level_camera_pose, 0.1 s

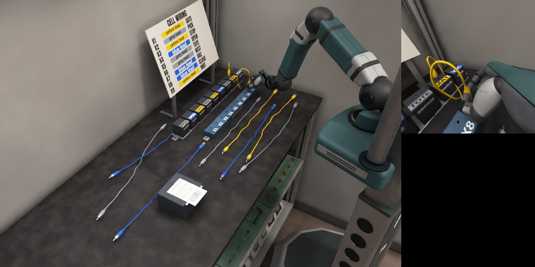R 227 974 1573, -77 59 25, 31 0 95, 2, tips 19 34 106, 19 57 108, 7 44 64. Base. Camera 1027, 0 63 77, 100 0 0
R557744643423559525531500595002t500500500i500500500m500500500 B500500500

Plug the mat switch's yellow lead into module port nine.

R557747643423559525531500595000t501516491i504482488m500501499
